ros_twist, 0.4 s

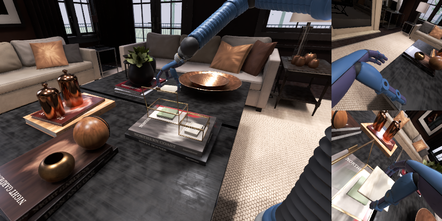R 548 -682 690, 0 1 -100, 74 -67 -1, 95, tips 16 -15 141, 24 94 142, 6 94 142, -9 35 58. L 715 67 748, 12 -80 -58, -96 -25 14, 116, tips 15 27 139, 23 -111 142, 6 -111 142, -11 -111 137. Camera 804 132 1020, -24 -84 -48, -96 28 0

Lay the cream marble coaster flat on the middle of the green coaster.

right_twist: {linear: {x: 0.001, y: 0.001, z: -0.148}, angular: {x: 0.00, y: 0.00, z: 0.00}}
right_gripper: {position: 0.080}
right_thumb: {thumb_x: 0.000, thumb_y: 0.000, thumb_z: 0.000}
right_index: {index_x: 0.000, index_y: 0.000, index_z: 0.000}
right_middle: {middle_x: 0.000, middle_y: 0.000, middle_z: 0.000}
right_ring: {ring_x: 0.000, ring_y: 0.000, ring_z: 0.000}
left_twist: {linear: {x: 0.000, y: 0.001, z: 0.000}, angular: {x: 0.00, y: 0.00, z: 0.00}}
left_gripper: {position: 0.116}
left_thumb: {thumb_x: 0.000, thumb_y: 0.000, thumb_z: 0.000}
left_index: {index_x: 0.000, index_y: 0.000, index_z: 0.000}
left_middle: {middle_x: 0.000, middle_y: 0.000, middle_z: 0.000}
left_ring: {ring_x: 0.000, ring_y: 0.000, ring_z: 0.000}
